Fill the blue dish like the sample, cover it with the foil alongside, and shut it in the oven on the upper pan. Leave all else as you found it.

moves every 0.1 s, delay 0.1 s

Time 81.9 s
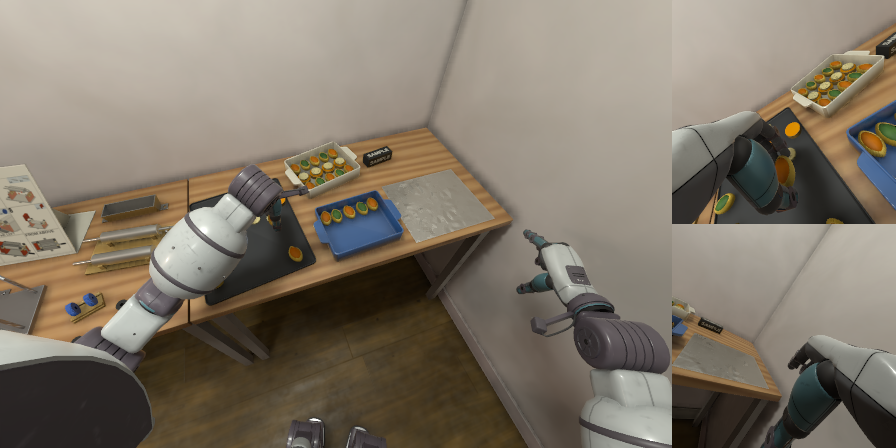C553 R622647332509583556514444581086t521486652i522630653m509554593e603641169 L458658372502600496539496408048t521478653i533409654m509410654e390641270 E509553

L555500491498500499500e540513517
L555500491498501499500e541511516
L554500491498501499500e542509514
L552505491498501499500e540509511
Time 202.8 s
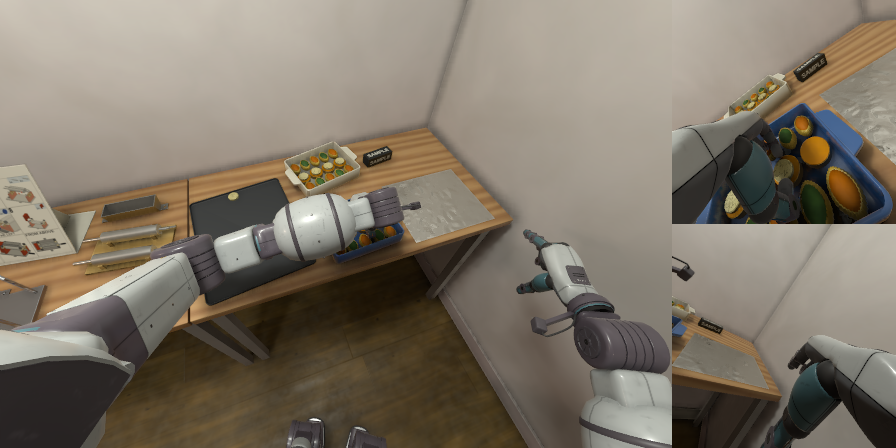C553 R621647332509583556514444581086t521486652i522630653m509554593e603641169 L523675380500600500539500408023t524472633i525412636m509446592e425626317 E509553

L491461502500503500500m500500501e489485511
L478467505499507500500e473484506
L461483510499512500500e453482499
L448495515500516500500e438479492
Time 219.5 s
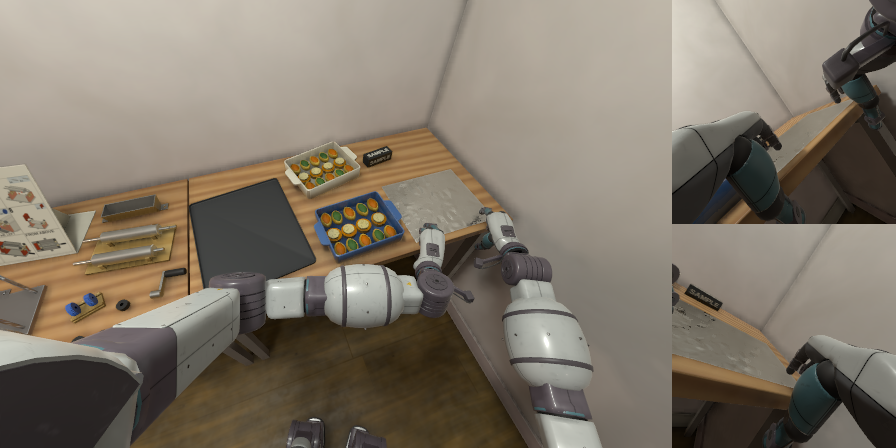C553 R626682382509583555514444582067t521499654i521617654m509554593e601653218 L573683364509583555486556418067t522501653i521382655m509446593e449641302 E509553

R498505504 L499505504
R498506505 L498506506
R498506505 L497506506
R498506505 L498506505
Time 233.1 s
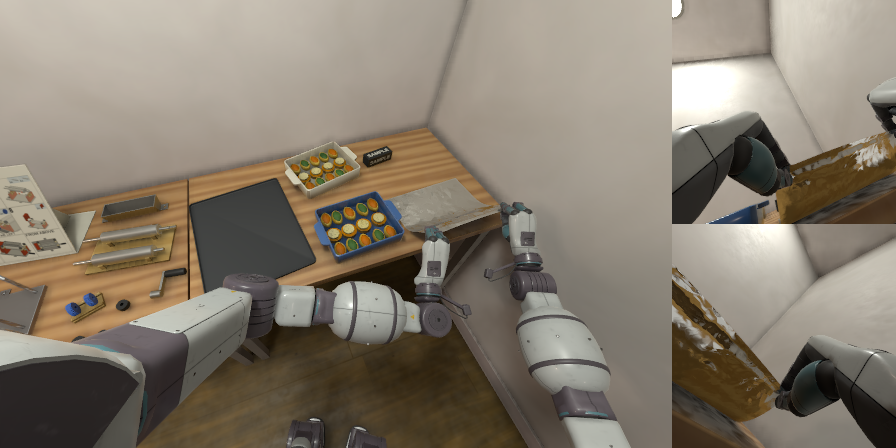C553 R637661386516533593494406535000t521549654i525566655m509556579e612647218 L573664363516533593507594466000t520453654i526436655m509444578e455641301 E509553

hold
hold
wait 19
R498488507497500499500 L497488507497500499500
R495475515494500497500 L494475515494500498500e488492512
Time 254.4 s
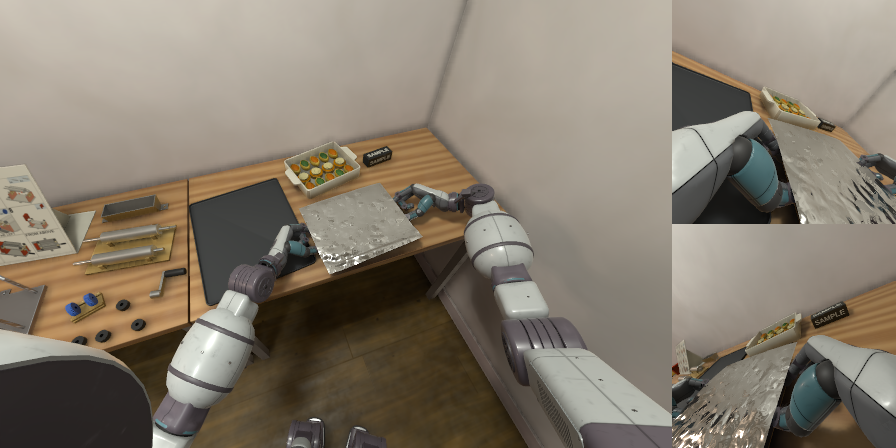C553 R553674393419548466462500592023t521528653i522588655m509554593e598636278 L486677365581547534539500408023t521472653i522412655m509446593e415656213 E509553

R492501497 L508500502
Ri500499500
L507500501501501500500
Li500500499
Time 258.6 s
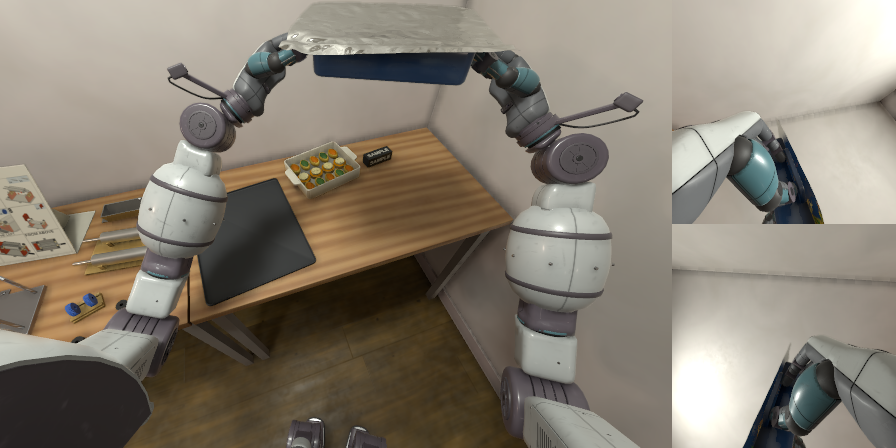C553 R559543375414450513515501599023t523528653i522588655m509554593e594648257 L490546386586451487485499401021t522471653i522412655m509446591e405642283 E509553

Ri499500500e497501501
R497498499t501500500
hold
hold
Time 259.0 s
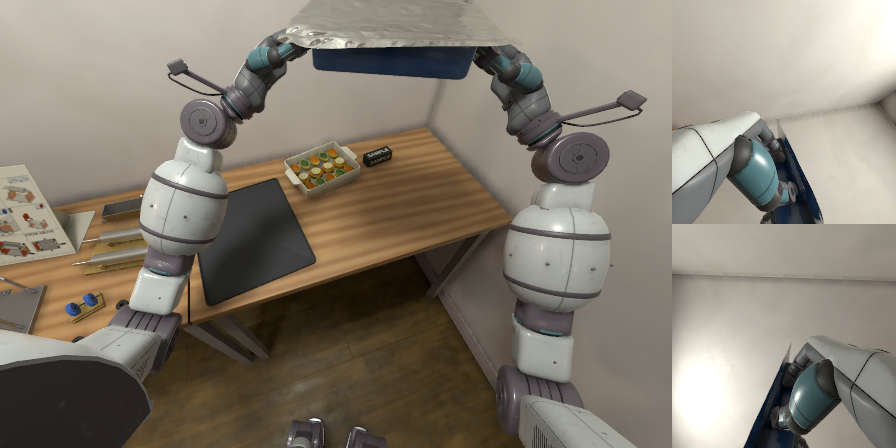C553 R559543375415450513515501599023t522527654i522588655m509554593e593649257 L490545386586450487485499401021t522471653i522411655m509446591e405642283 E509553

Rt501500500
hold
E513494
E538482
Rt501500500 E573465
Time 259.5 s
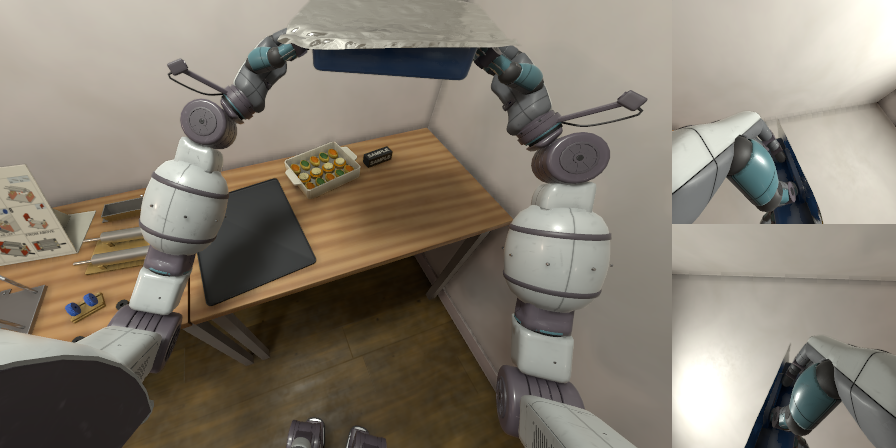C553 R560543375415450514515501599023t522528653i522588655m509554593e593649256 L492545386586450487484499401021t522471653i522411655m509446591e405642284 E509553

E606449
E630437
Ri500500499 L501497497500500499500 E641431
Rt501500500 E638433
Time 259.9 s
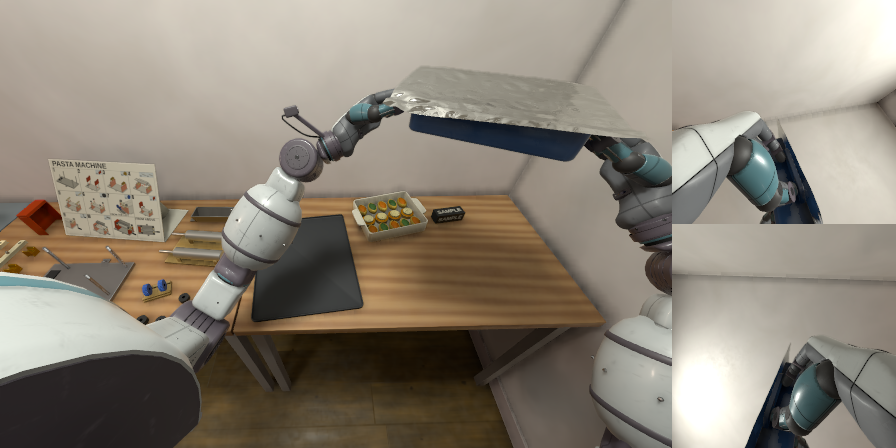C543 R608546342426450544550501586023t522528653i522588655m509554593e595652219 L548548378575450456449499414021t522471653i522411655m509446591e430646314 E531543

E620442
E589457
hold
hold
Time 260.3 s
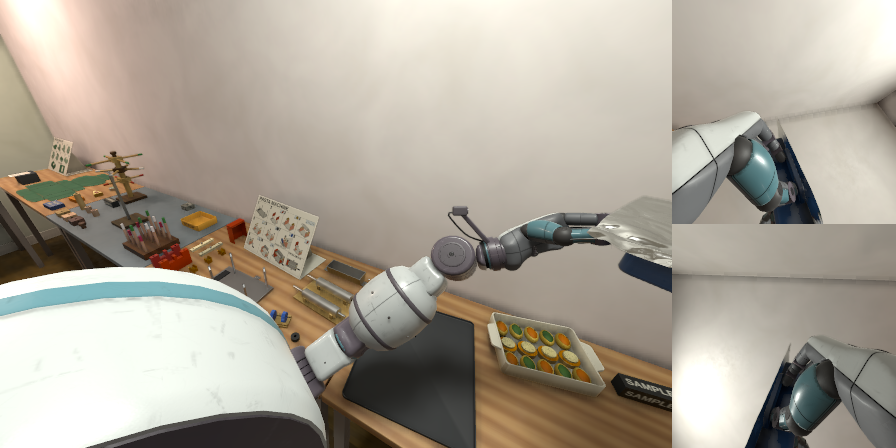C528 R649551272458450575587501549024t522527653i522588654m509554593e576657173 L615553333543450425413498451021t522470653i522411655m509446591e482651338 E561528

hold
Ri500500501
hold
hold
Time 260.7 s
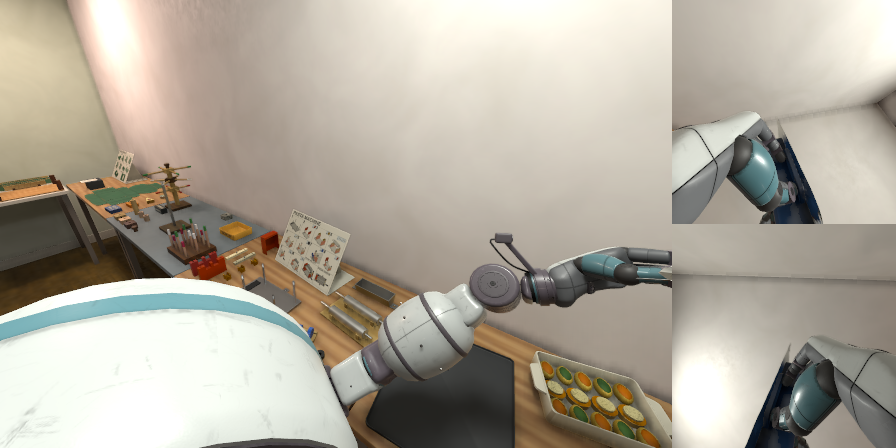C526 R652552260464450579591501542024t521528653i522589654m509554593e571657167 L623554324536450421409498459021t522471653i522411655m509446591e490651339 E566526

Rt501500500
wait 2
Ri500499500 B500500501
B500499502
B499499503
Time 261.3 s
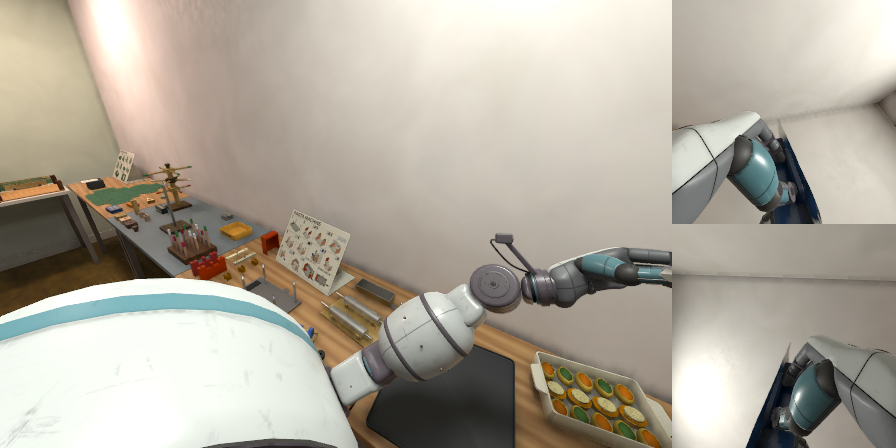C526 R652552260465450579591501542023t521528653i522589655m509554593e571657166 L624554323536450421409499459021t522470653i522411655m509446591e490651339 E566526

B499499503
B499499503
B499499504
B499499505
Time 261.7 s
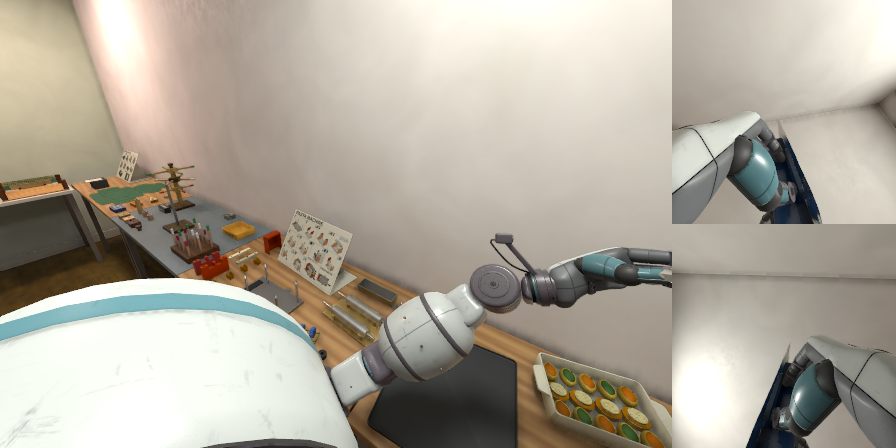C526 R652552260465450579591501542023t521528653i522588655m509554593e571657167 L624554323536450421409499459021t522470653i522411655m509446591e491651339 E566526

B499498506
Rt501501501 B498498506
B498498506
Ri500499499 B498498507
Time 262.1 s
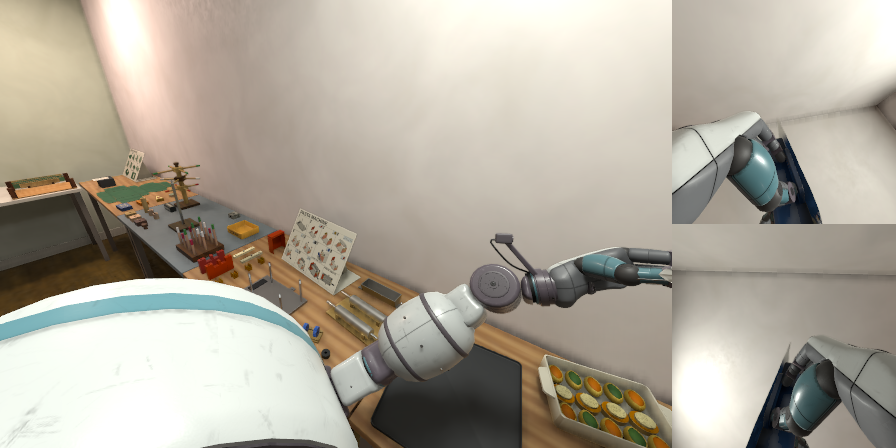C526 R652552260465449579591501542023t521528653i522588655m509554593e571657166 L623554324536450421409498459021t522470653i522411655m509446591e490651339 E566526

B498497508
B498497509
B498497509
B498497510
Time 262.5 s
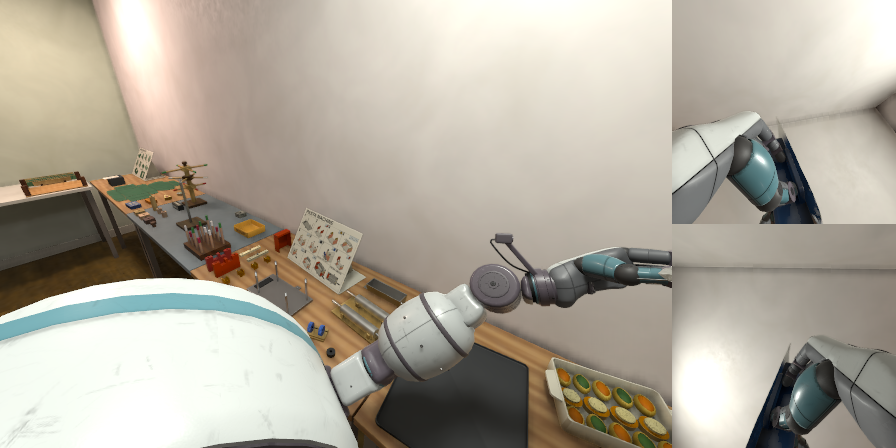C526 R652552260464450579591501542023t521528654i522588654m509554593e571657166 L623554324536450421409498459021t522470653i522411655m509446591e490651339 E566526

Rt502501499 B497497510
Ri499500500 B497497511
B497496511
Rt501500500i499502501 B497496512
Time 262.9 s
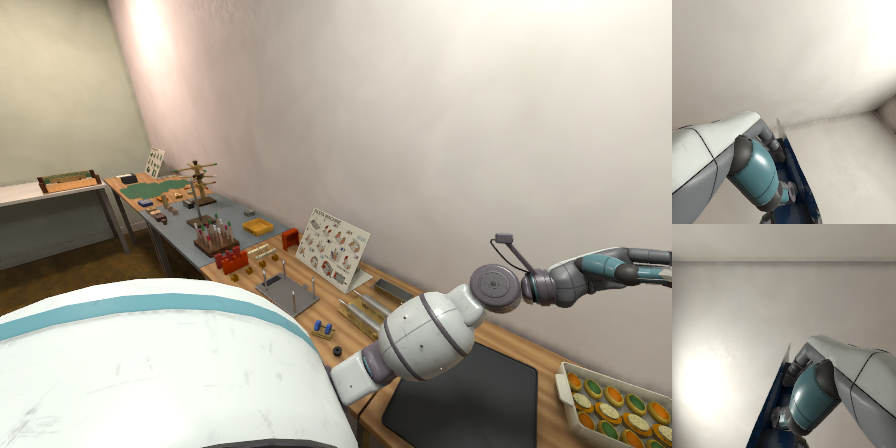C526 R652552260464450579591501542023t521528653i522588654m509554593e571657166 L624554323536450421409498459021t522470653i522411655m509446591e490651339 E566526

Rt501503500i500498500m500500499 B497496513
Rt501507499i501494499m500500496 B497496513
R498497502 B497496514
Rt501504500i501496500m500500496 B496496514
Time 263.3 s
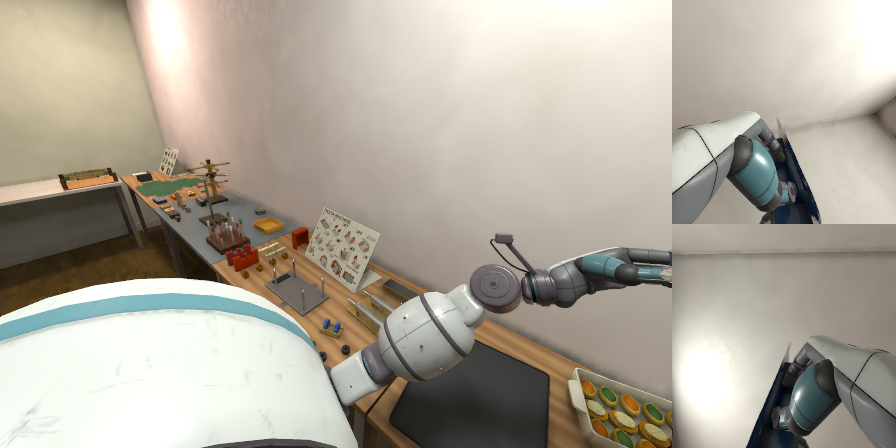C526 R652552260465449579591501542020t521530653i522586654m509555590e571657167 L624554324537450422409498458021t521470653i522411655m509446591e490651339 E566526

Rt501501500i500499500m500500496 B496495515
Rt501499500i500501500m500500496 B496495515
B496495516
Rt501498501i500502501m500500501 B496495516
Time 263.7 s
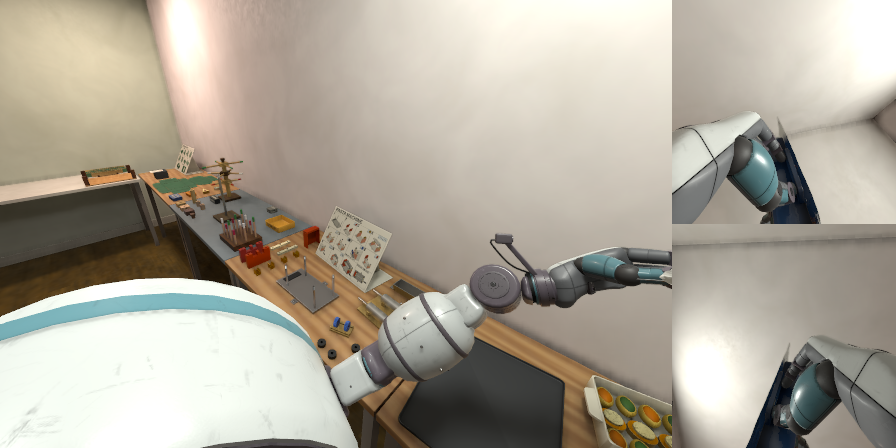C526 R652552260465450579591501542017t521532652i523584654m509555586e571657166 L624554324537450422409498458021t521470653i522411655m509446591e490651339 E566526

Rm500500502 B496494517
Rm500500503 B496494518
Ri500502500m500500503 B496494518
B495495518
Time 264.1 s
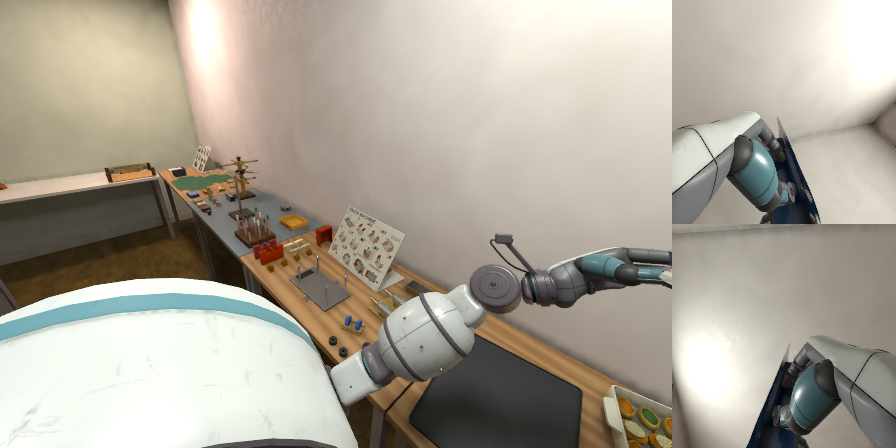C526 R652552260465450579591501542019t521531653i523585655m509554587e571657166 L624554324537450422409498458021t521470653i522411655m509446591e490651339 E566526

Rt501498500m500500502 B495494519
B495494519
B495494520
Rm500500501 B495494520
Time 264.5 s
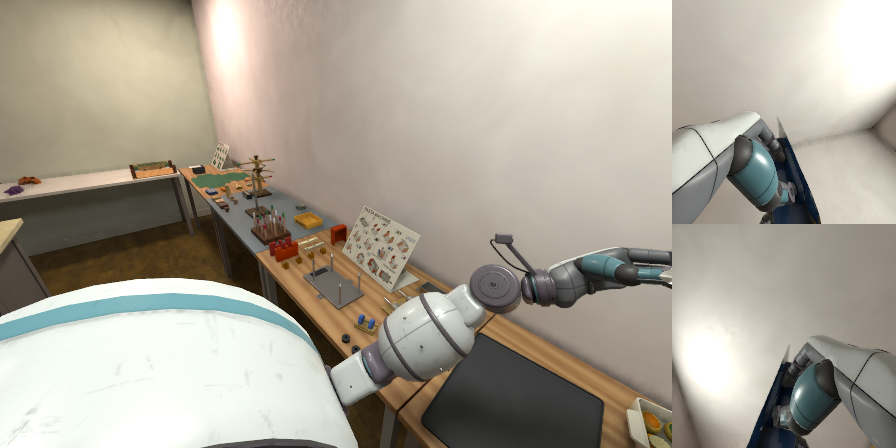C526 R652552260465450579591501542020t521530653i522586654m509554590e571657166 L624554324537450422409498458021t521471653i522411655m509446591e490651339 E566526

B495493521
B495493521
B495493521
B495493521
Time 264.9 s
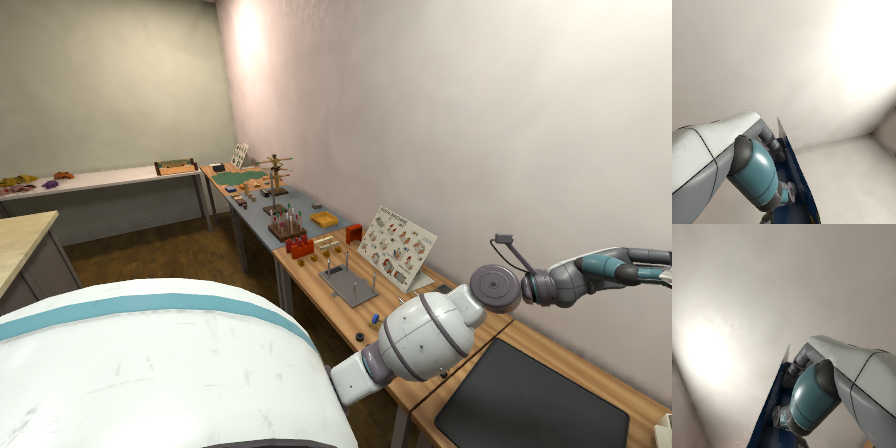C526 R652552260465450579591501542020t521530653i522586654m509554590e571657166 L624554324537450422409498458021t521471653i522411655m509446591e490651339 E566526

B495493522
B494493523
Rm500500501 B494493523
B494493523
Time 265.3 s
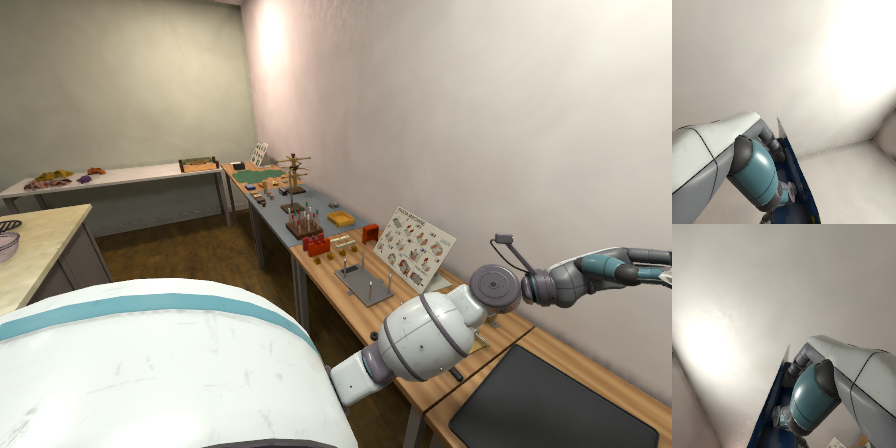C526 R652552260465449579591501542020t521530653i522586654m509554590e571657166 L623554324537450422409498458021t521470653i522411655m509446591e490651339 E566526

B495493523
B494492524
B494492524
B494492524
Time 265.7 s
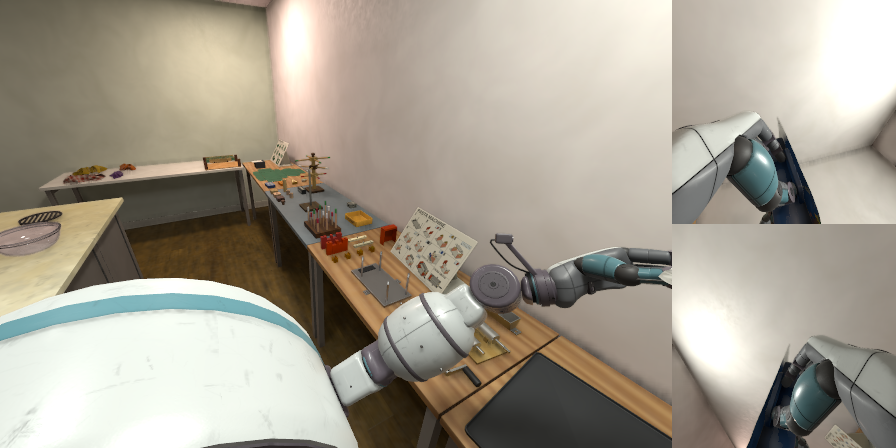C526 R652552260465450579591501542020t521530653i522586654m509554591e571657166 L624554324537450422409499458021t521470653i522411655m509446591e490651339 E566526

B494493524
B494492525
B494492525
B494492525
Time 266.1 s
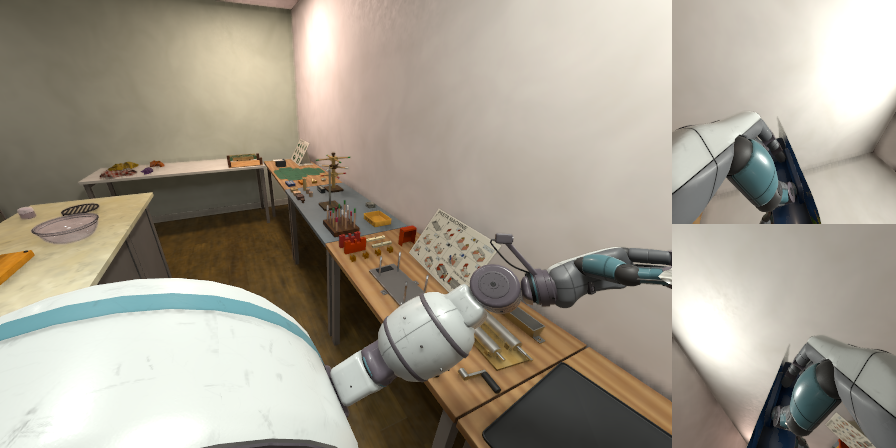C526 R652552260465450579591501542020t521530652i522586654m509554591e572657167 L624554324537450422409499458021t521471653i522411655m509446591e489651338 E566526

B494492525
B494492526
B494492526
B493492526
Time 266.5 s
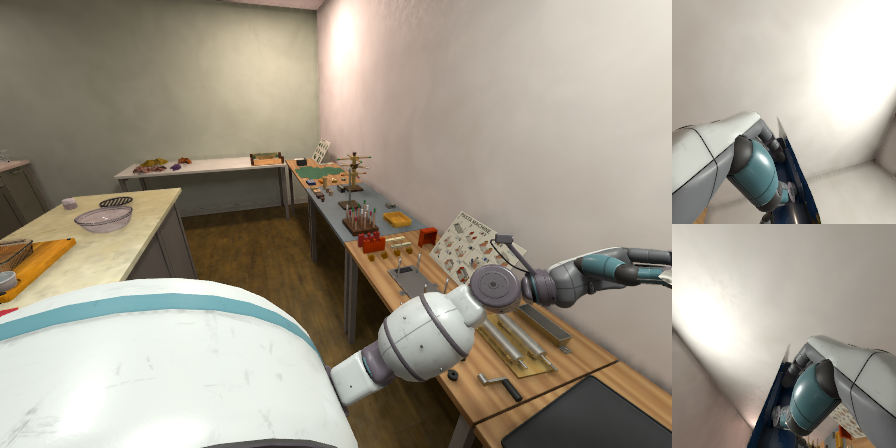C526 R652552260465449579591501542020t521530652i522586654m509554591e571657167 L624554324537450422409499458021t521471653i522411655m509446591e490651339 E566526

B493492526
B493491526
B494491526
B494492526
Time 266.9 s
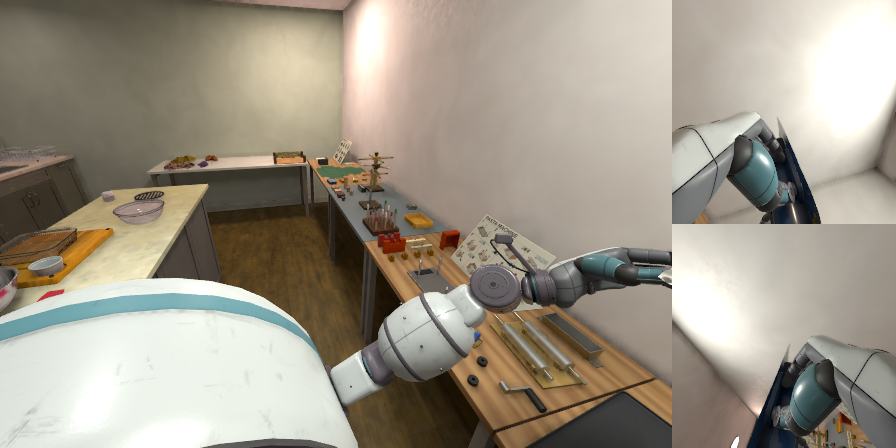C526 R652552260465450579591501542020t521530652i522586654m509554591e571657166 L624554324537450422409499458021t521471653i522411655m509446591e491651339 E566526

B494492527
B493492527
B493491527
B493491526
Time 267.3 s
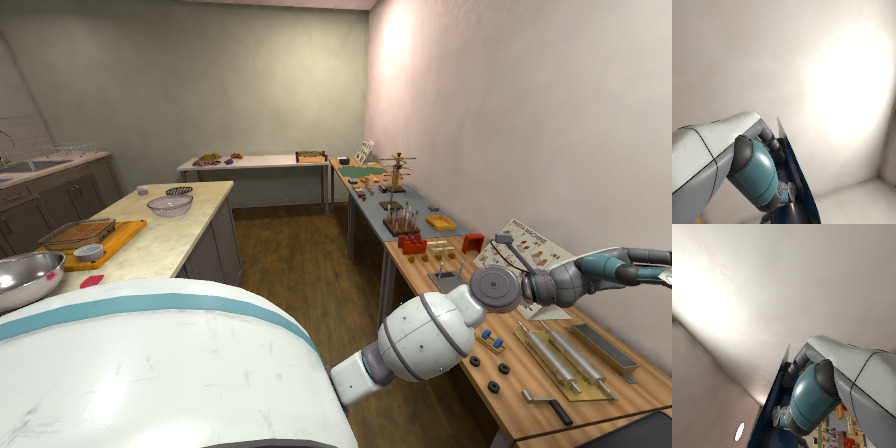C526 R652552260465450579591502542020t521530652i522586654m509554591e571657166 L623554324537450422409498458021t521470653i522411655m509446591e489651338 E566526

B494491526
B494492527
B494492527
B493492527
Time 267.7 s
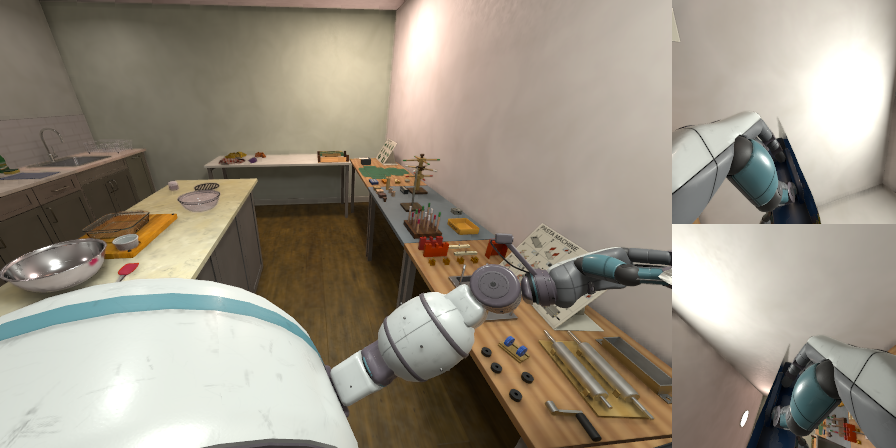C525 R652552260465449579591501542020t521530652i522586654m509554591e571657167 L624554324537450422409499458021t521471653i522411655m509446591e490651339 E566526

B493491526
B493491526
B494492526
B494492527
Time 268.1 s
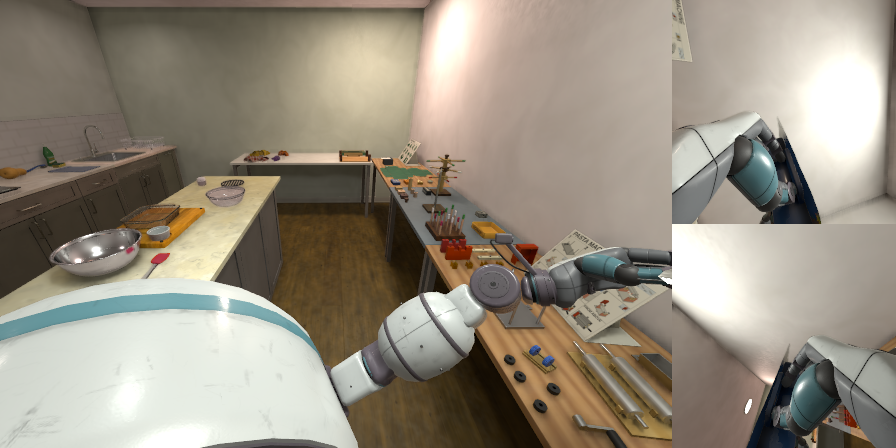C526 R652552260465450579591501542020t521530652i522586654m509554591e571657166 L624554324537450422409499458021t521471653i522411655m509446591e491651339 E566526

B494492527
B493491526
B493492526
B494492526
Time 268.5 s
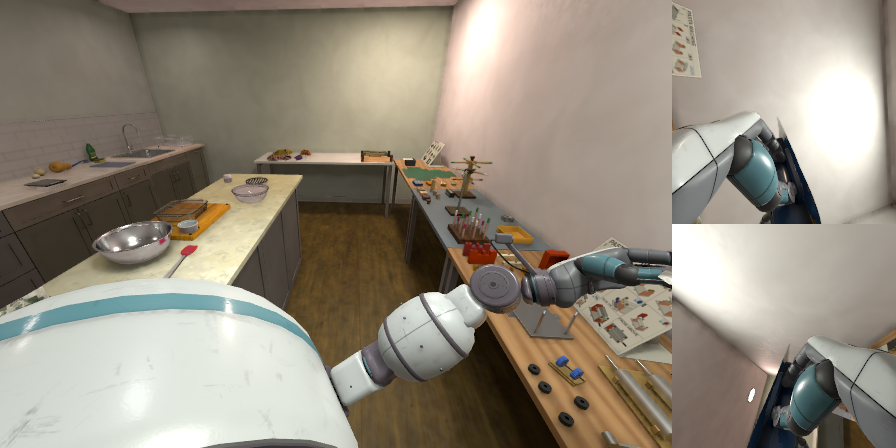C526 R652552260465450579591502542020t521530652i522586654m509554591e571657166 L623554324537450422409498458021t521470653i522411655m509446591e490651338 E566526

B494492526
B494492525
B494492525
B494492525
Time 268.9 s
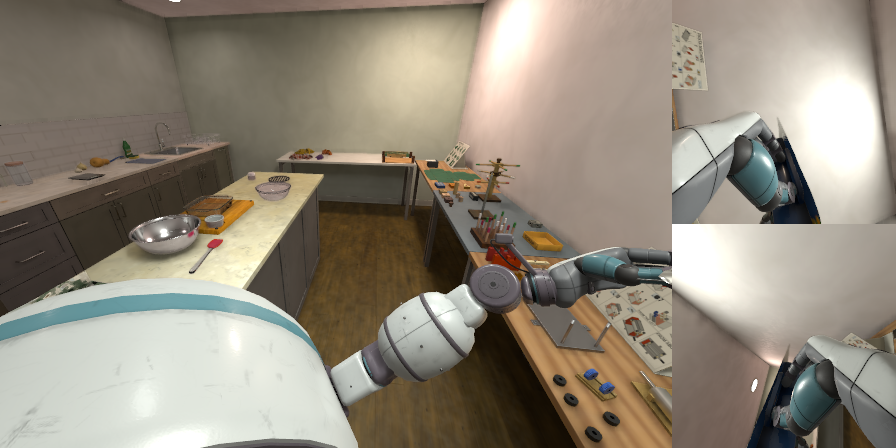C526 R652552260465450579591501542020t521530652i522586654m509554591e571657166 L624554324537450422409498458021t521470653i522411655m509446591e490651339 E566526

B494492525
B494492525
B494492524
B494492524
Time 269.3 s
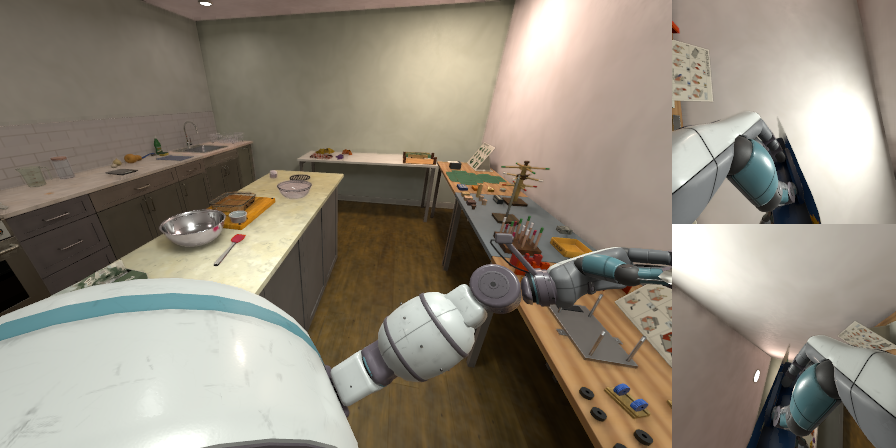C526 R652552260465449579591501542020t521530653i522586654m509554591e571657167 L624554324537450422409499458021t521471653i522411655m509446591e490651339 E566526

B494492524
B494493524
B494493523
B494493523
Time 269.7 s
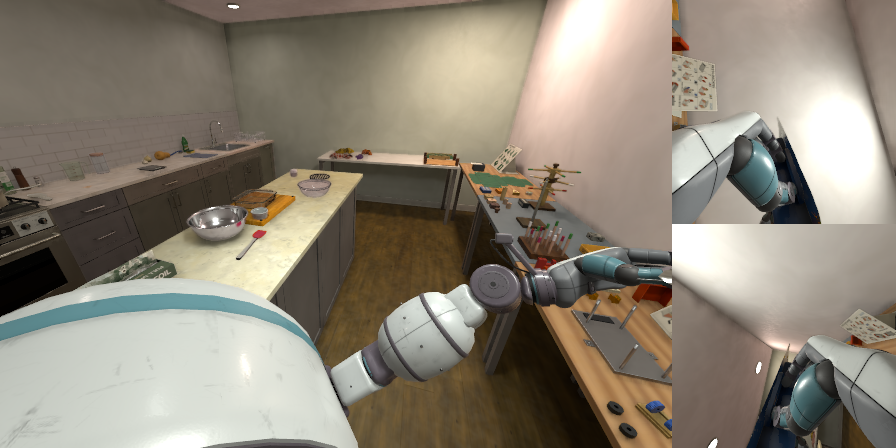C526 R652552260465449579591501542020t521530652i522586654m509554591e571657167 L624554324537450422409498458021t521471653i522411655m509446591e490651339 E566526

B494493522
B495493522
B495493522
B495493522
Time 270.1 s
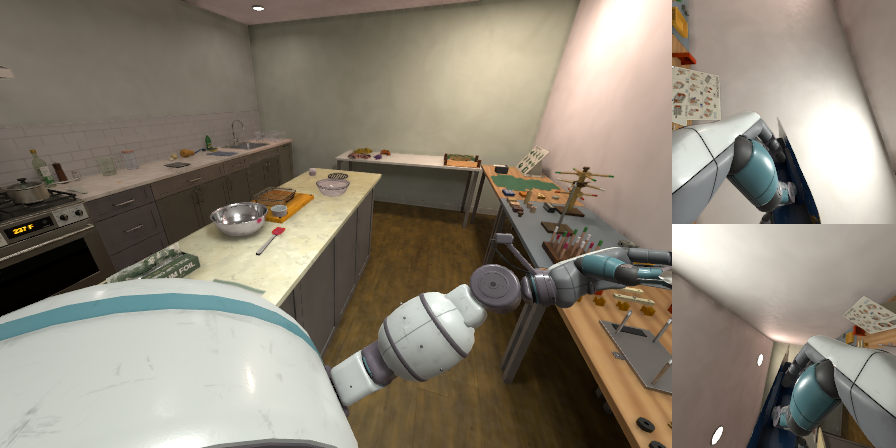C526 R652552260465449579591501542020t521530653i522586654m509554591e572657167 L624554324537450422409499458021t521471653i522411655m509446591e489651338 E566526

B495493521
B495493521
B495493520
B495494520
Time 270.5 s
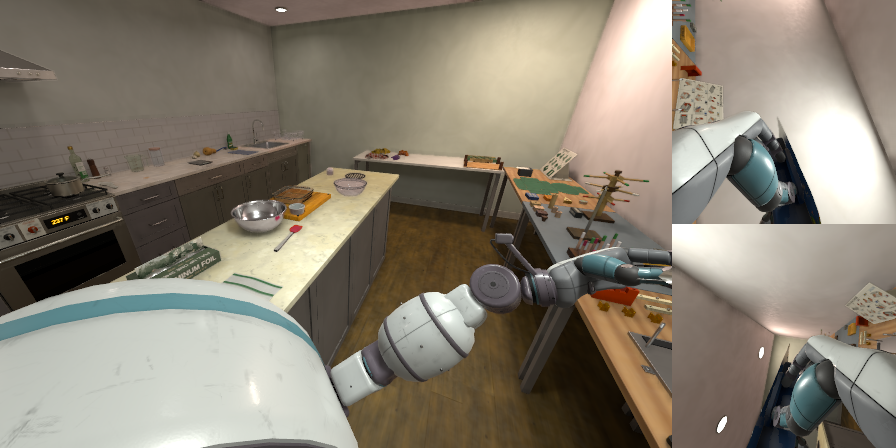C526 R652552260465450579591501542020t521530652i522586654m509554591e571657166 L624554324537450422409499458021t521471653i522411655m509446591e490651339 E566526

B495494519
B495494519
B495494519
B495494518
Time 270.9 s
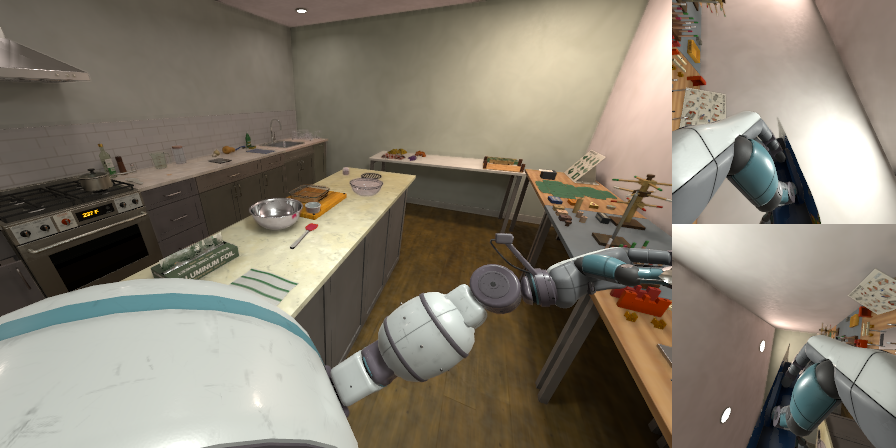C526 R652552260465450579591501542020t521530652i522586654m509554591e571657166 L624554324537450422409498458021t521471653i522411655m509446591e490651339 E566526

B496495518
B496495517
B496495517
B496495516
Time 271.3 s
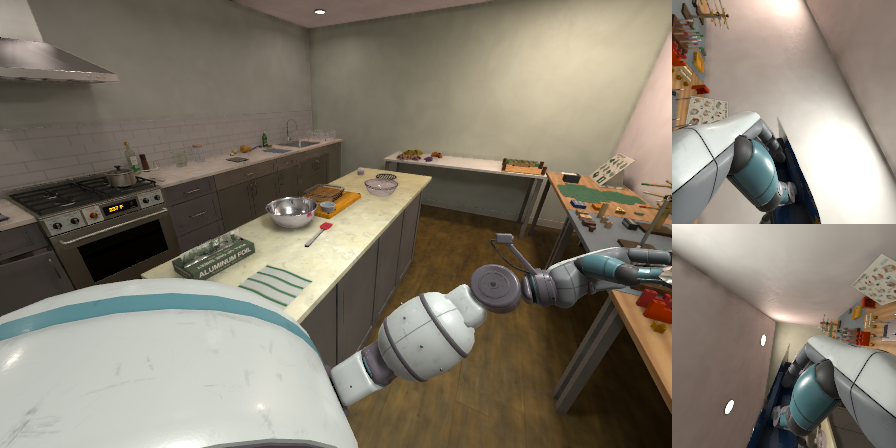C526 R652552260465449579591501542020t521530653i522586654m509554591e571657167 L624554324537450422409499458021t521471653i522411655m509446591e490651339 E566526

B496495516
B496495515
B496495514
B497495514
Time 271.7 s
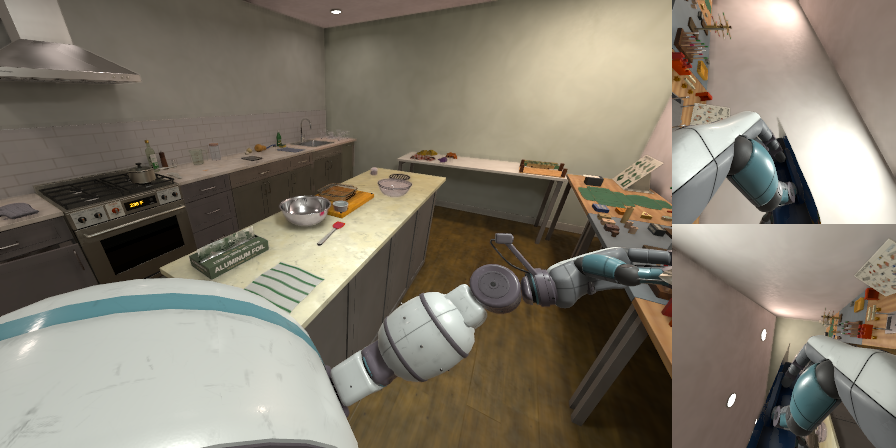C526 R652552260465450579591501542020t521530652i522586654m509554591e571657166 L624554324537450422409499458021t521471653i522411655m509446591e490651339 E566526

B497496514
B497496513
B497496512
B497496512
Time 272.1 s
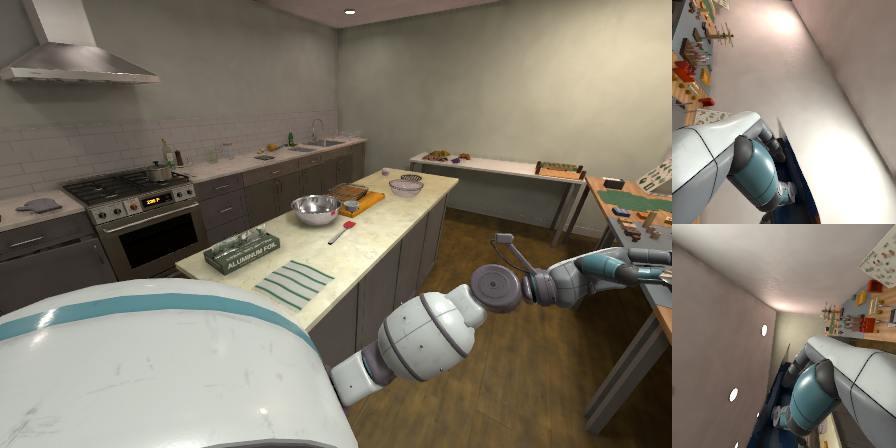C526 R652552260465450579591501542020t521530652i522586654m509554591e571657166 L624554324537450422409498458021t521471653i522411655m509446591e490651338 E566526

B497497511
B497497511
B497497510
B498497510
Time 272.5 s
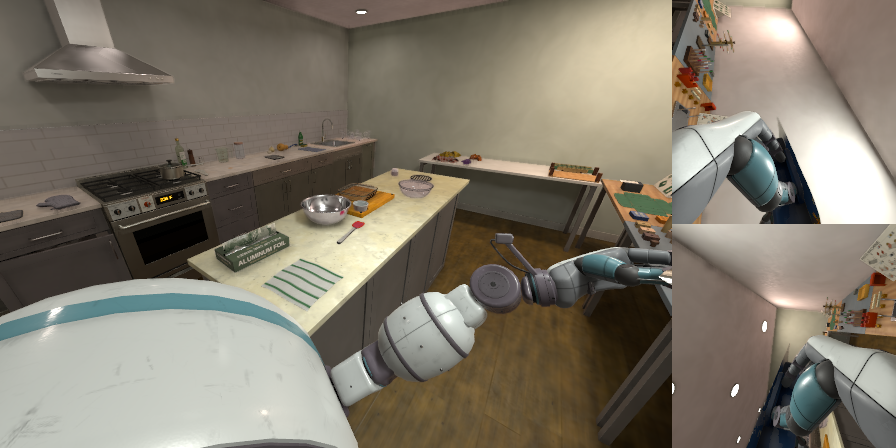C526 R652552260465449579591501542020t521530653i522586654m509554591e571657167 L624554324537450422409499458021t521471653i522411655m509446591e490651339 E566526

B498497509
B498497508
B498497507
B498498507
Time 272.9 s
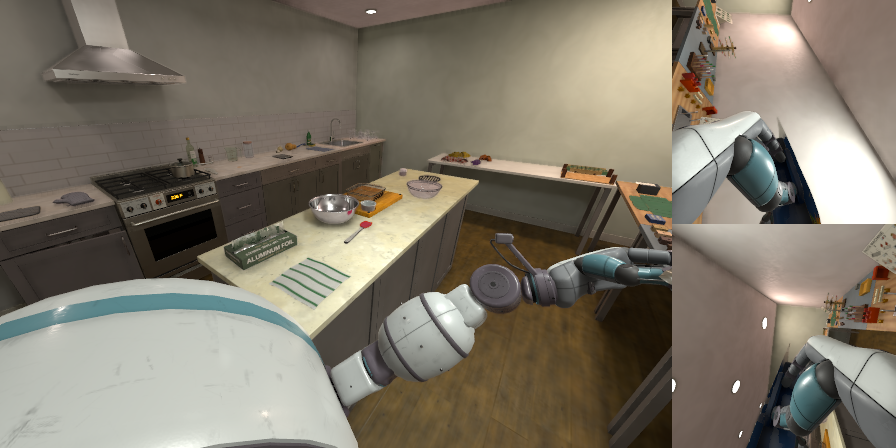C526 R652552260465450579591501542020t521530652i522586654m509554591e571657166 L624554324537450422409498458021t521471653i522411655m509446591e490651339 E566526

B498498507
B498498506
B499499505
B499499504
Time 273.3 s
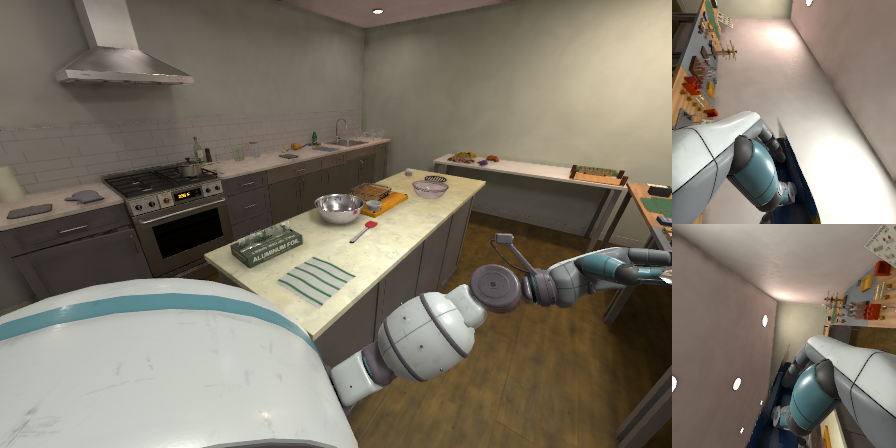C526 R652552260465450579591501542020t521530652i522586654m509554591e571657166 L624554324537450422409499458021t521471653i522411655m509446591e490651339 E566526

B499499504
B499499503
B500499503
hold
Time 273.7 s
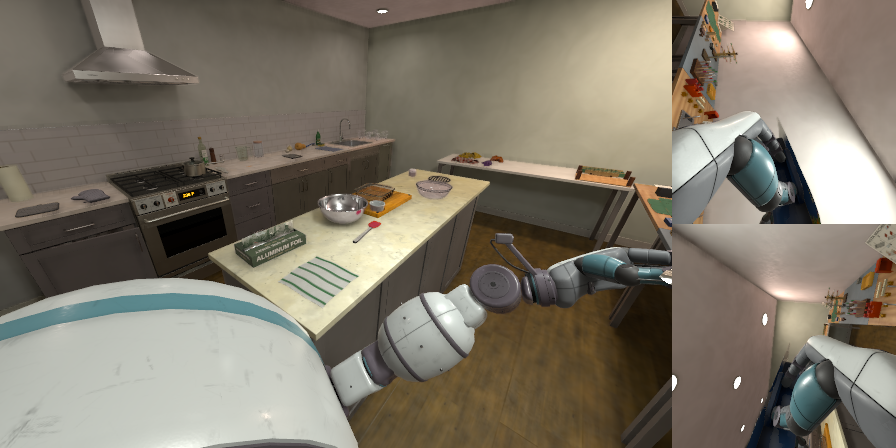C526 R652552260465450579591501542020t521530652i522586654m509554591e571657166 L624554324537450422409498458021t521471653i522411655m509446591e490651339 E566526

B500499502
hold
hold
hold
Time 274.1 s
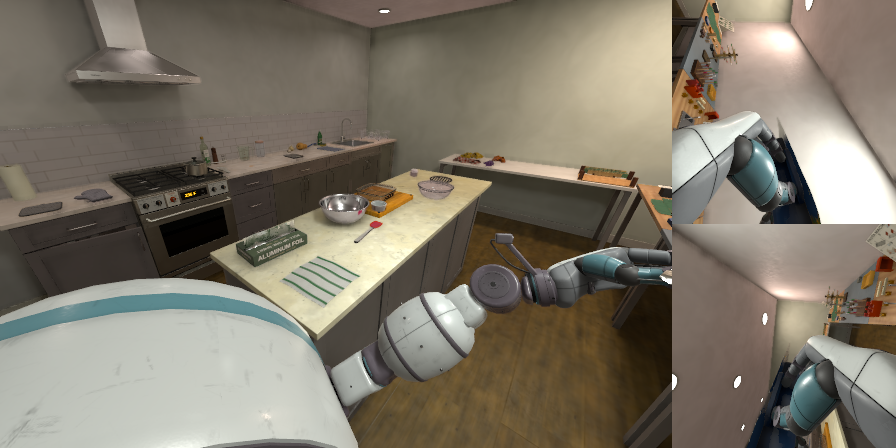C526 R652552260465450579591502542020t521530652i522586654m509554591e571657166 L624554324537450422409498458021t521471653i522411655m509446591e490651339 E566526

R499499500500500500500 L499499500500500500500
B500501501
R499499500 B500502503
B499502504
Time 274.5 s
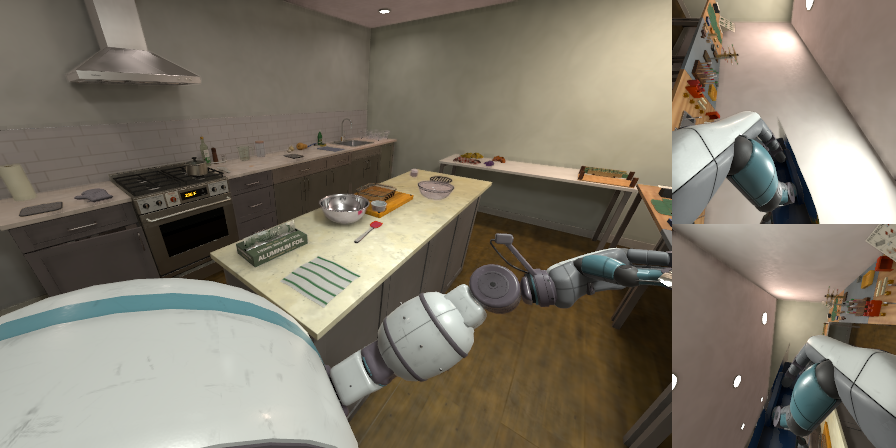C526 R652552260465450579591502542020t520530652i522586654m509554591e571657167 L624554324537450421409498459022t520471653i522412655m509446591e490651339 E566526

B499503505
L498498499 B499504506
L498497498 B499505508
B499506509
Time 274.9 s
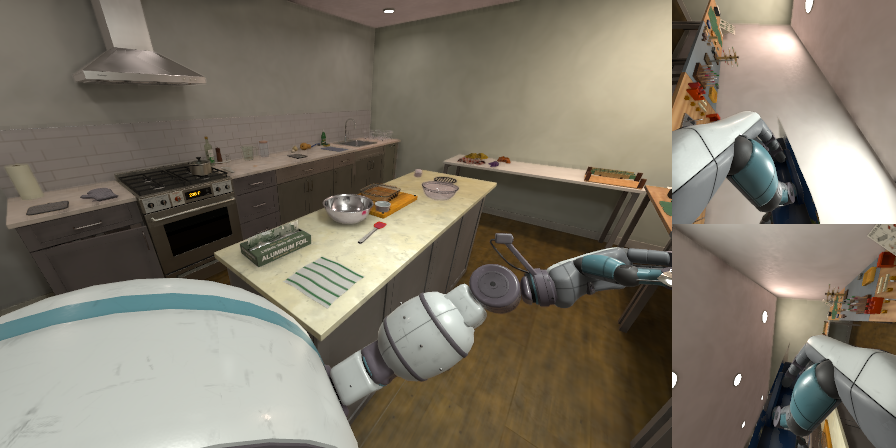C526 R652552260465450579591502542020t520530652i522586654m509554591e571657166 L624554324537450421409498459022t520471653i522412655m509446591e490651339 E566526

B499506510
B498507511
B498508512
B498509513
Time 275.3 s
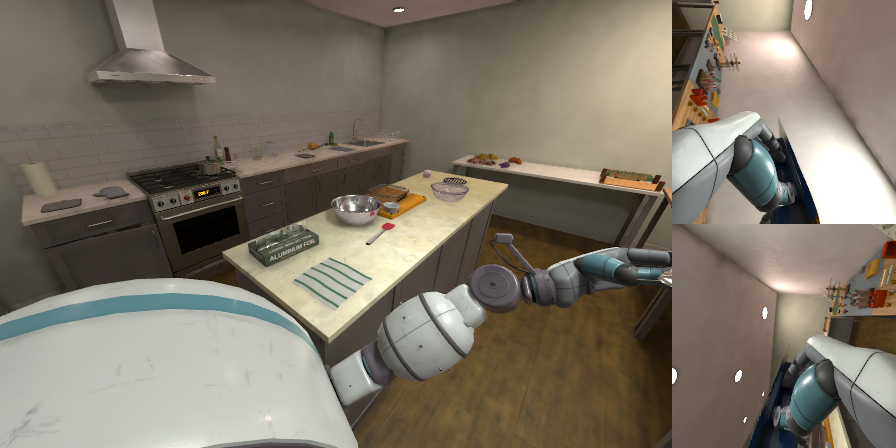C526 R652552260465450579591502542020t520530652i522586654m509554591e571657167 L623554324537450422409498458022t520471653i522412655m509446591e489651339 E566526

B498509515
L500498500 B498510516
B498511517
B497511517
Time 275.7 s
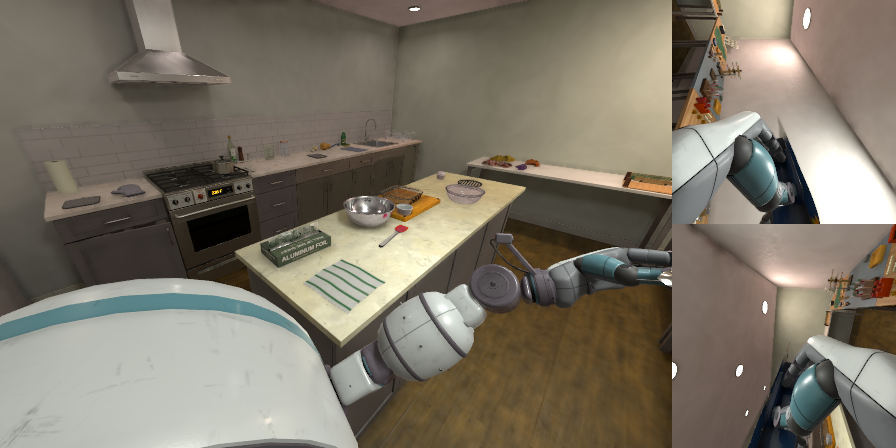C526 R652552260464450579591502542020t520530652i522586654m509554591e571657166 L623554324537450422409498458022t520471653i522412655m509446591e490651339 E566526

B497512519
B497512520
B497513520
B497513521
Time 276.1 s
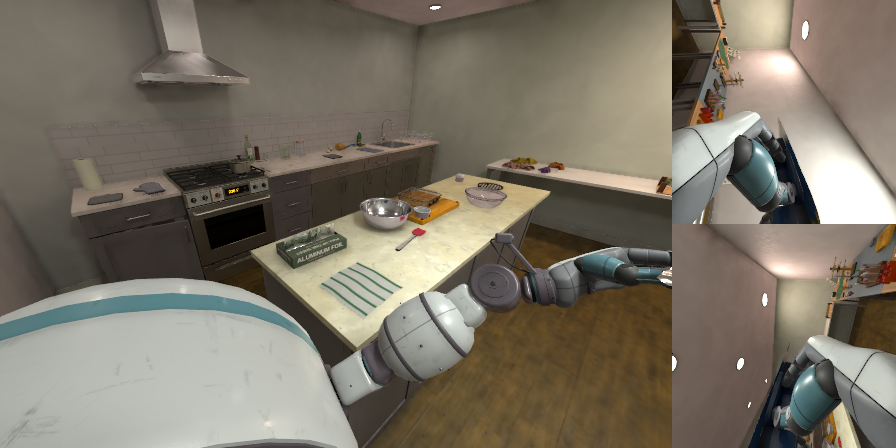C526 R652552260465450579591501542020t520530652i522586654m509554591e571657166 L624554324537450421409498459022t520471653i522412655m509446591e490651339 E566526

B497514522
B496514523
B496515523
B496515523
